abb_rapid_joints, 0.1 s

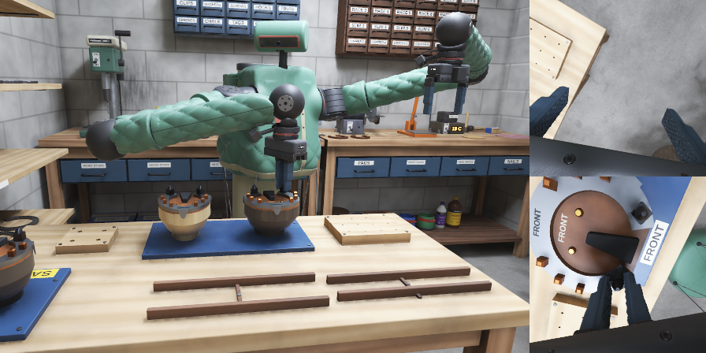R joints 72 60 -63 120 -92 104 134, 660 -307 948, 0 0 -100, -97 -24 0, 16. L joints 111 42 -92 104 -72 98 -117, 734 147 1141, 0 0 -100, 0 100 0, 110. Torso joints 569. Base. Camera 1479 -758 1198, -87 42 -24, 43 90 2
T_ROB_R: MoveAbsJ [72.4,60.2,-63.4,120.0,-92.2,103.6,133.8], vmax, fine, tool0;
T_ROB_R: g_MoveTo 16.3;
T_ROB_L: MoveAbsJ [111.4,41.5,-91.9,103.9,-71.8,97.9,-116.6], vmax, fine, tool0;
T_ROB_L: g_MoveTo 110.0;
Set_torso [568.7];
Set_base [0.0,0.0,0.0];

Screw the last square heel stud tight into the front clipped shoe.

T_ROB_R: MoveAbsJ [72.4,60.2,-63.4,120.1,-92.1,103.6,133.9], vmax, fine, tool0;
T_ROB_R: g_MoveTo 28.3;
